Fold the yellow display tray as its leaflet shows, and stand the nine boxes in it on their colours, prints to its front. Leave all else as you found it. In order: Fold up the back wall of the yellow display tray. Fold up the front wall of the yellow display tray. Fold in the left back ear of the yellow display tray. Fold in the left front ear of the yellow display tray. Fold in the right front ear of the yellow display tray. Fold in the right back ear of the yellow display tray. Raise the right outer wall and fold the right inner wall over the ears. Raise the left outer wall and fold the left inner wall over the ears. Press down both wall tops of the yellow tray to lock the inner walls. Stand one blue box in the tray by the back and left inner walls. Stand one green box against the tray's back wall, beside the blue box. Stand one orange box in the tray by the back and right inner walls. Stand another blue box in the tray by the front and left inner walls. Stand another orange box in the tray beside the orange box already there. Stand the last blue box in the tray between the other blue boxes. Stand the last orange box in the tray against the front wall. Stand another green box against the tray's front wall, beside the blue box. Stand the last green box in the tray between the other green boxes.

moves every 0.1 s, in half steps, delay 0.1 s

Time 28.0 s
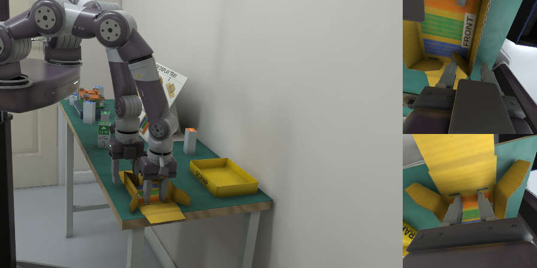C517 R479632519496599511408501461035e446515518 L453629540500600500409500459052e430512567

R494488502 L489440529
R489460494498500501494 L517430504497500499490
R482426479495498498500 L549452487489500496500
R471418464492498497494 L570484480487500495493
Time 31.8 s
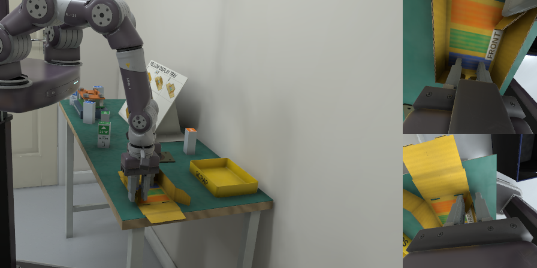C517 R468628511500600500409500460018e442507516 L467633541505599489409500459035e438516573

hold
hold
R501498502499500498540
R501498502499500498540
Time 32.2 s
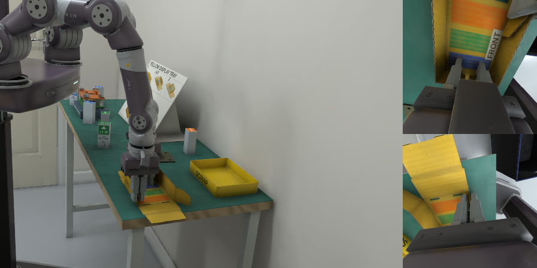C517 R468628511500600500409500460009e442507516 L467633541505599489409500459035e438516573

R500500500500500500532
hold
R506498484
R519494454
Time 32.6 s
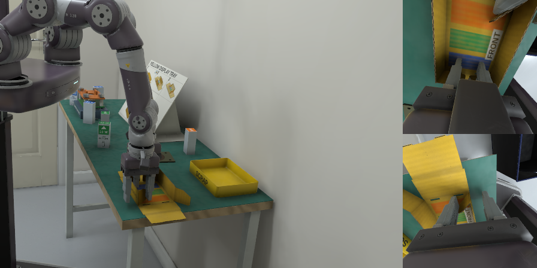C517 R468628511500600500409500460052e442507516 L467633541505599489409500459035e438516573

R543484458500500500490
R567470493
R582458523500500500491
R587456534
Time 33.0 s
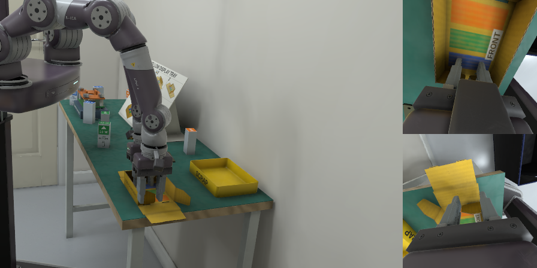C517 R479624505500600500409500459033e443508513 L467633541505599489409500459035e438516573

R589466535500500500490
R591486534
R594500536499500498490
R594506536
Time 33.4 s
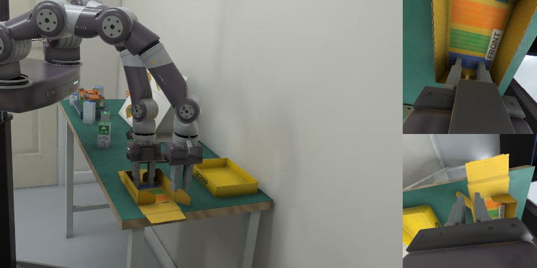C517 R499618513499600500409500459013e447513519 L467633541505599489409500459035e438516573

R573520527
R534544513
R492550492499500498507
R456534469
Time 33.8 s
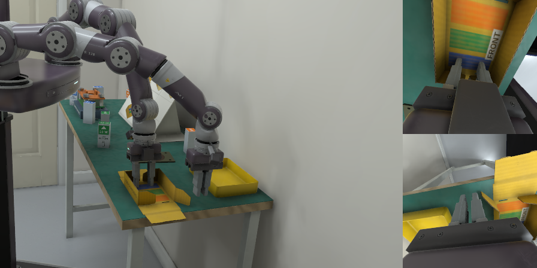C517 R511623517499600500409499459013e452531522 L467633541505599489409500459035e437516573

R440516463501500497526
R443506475
R454504498501500502512
R464502527
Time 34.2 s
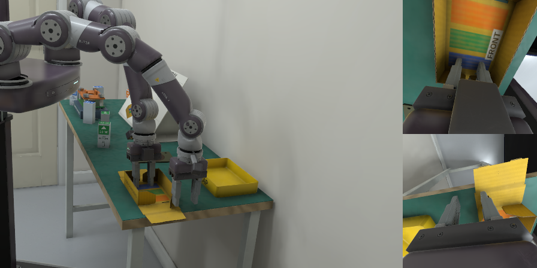C517 R499628511501600500409501459058e450524518 L467633541505599489409500459035e438516573

R470500546
R472498556498500501500
R479498546
R489498524
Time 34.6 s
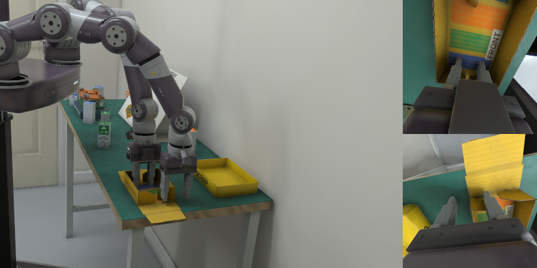C517 R493628521500600500409500459058e448519523 L467633541505599489409500459035e438516573

R498498505500500500460
R500500500500500500460
R500500500500500500461
hold
